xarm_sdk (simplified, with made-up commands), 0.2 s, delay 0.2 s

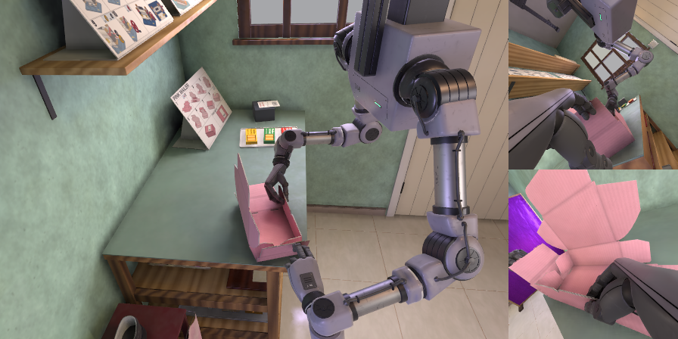R 303 -73 862, -26 81 -53, 96 20 -18, 0, tips 16 40 124, 21 53 125, 5 54 125, -11 53 122, -29 51 108. L 337 241 891, 1 -77 -64, -1 64 -77, 75, tips 15 -2 125, 25 -92 125, 5 -92 125, -11 -40 66, -27 -37 59. Base. Camera 553 811 1653, -13 -80 -58, -98 19 -4
right.set_servo_cartesian([302.8, -72.6, 861.8, -160.9, -56.1, 85.5])
right.set_gripper_position(0)
right.move_thumb(15.5, 40.0, 123.6)
right.move_index(20.9, 52.7, 125.1)
right.move_middle(5.0, 53.6, 124.7)
right.move_ring(-11.3, 53.3, 121.6)
right.move_little(-28.9, 50.7, 108.5)
left.set_servo_cartesian([336.9, 241.2, 891.5, -129.6, -0.3, -179.4])
left.set_gripper_position(661)
left.move_thumb(14.6, -2.1, 124.8)
left.move_index(24.6, -91.9, 125.2)
left.move_middle(5.0, -91.6, 125.3)
left.move_ring(-11.3, -39.9, 66.2)
left.move_little(-27.0, -37.4, 59.3)
base.move(0.0, 0.0, 0.0)

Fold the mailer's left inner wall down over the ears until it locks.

right.set_servo_cartesian([302.6, -72.6, 861.7, -160.7, -56.0, 85.3])
right.set_gripper_position(2)
right.move_thumb(19.4, 65.4, 111.7)
right.move_index(20.0, 38.3, 118.3)
right.move_middle(5.0, 47.1, 121.0)
right.move_ring(-11.4, 50.0, 120.7)
right.move_little(-29.8, 50.5, 108.5)
left.set_servo_cartesian([337.6, 173.5, 914.9, -130.3, -0.2, -179.4])
left.set_gripper_position(630)
left.move_thumb(14.6, -3.7, 124.8)
left.move_index(24.6, -88.5, 125.2)
left.move_middle(5.0, -88.7, 125.3)
left.move_ring(-11.4, -40.0, 65.7)
left.move_little(-27.1, -37.3, 59.4)
base.move(-0.1, -0.1, 0.0)
